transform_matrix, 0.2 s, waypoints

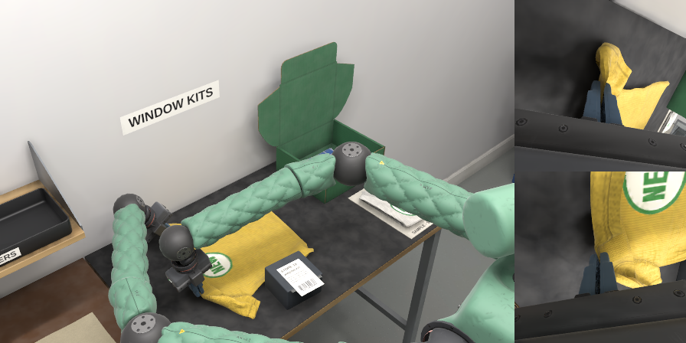R 735 310 47, 0 -21 -98, 1 -98 21, 3. L 999 236 32, 7 -59 -80, -4 -81 59, 3. Base. Camera -201 833 1223, 63 -50 -59, -63 -78 -2
right matrix: 1.000 0.011 0.004 0.735 0.012 -0.977 -0.211 0.310 0.002 0.211 -0.977 0.047; gripper: 0.003
left matrix: 0.997 -0.037 0.073 0.999 0.013 -0.808 -0.589 0.236 0.081 0.588 -0.804 0.032; gripper: 0.003
base: 0.000 0.000 0.000

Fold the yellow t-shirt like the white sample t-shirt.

right matrix: 1.000 0.011 0.007 0.733 0.012 -0.978 -0.209 0.318 0.004 0.209 -0.978 0.037; gripper: 0.005
left matrix: 0.997 -0.038 0.073 0.999 0.013 -0.807 -0.591 0.236 0.081 0.590 -0.804 0.032; gripper: 0.000
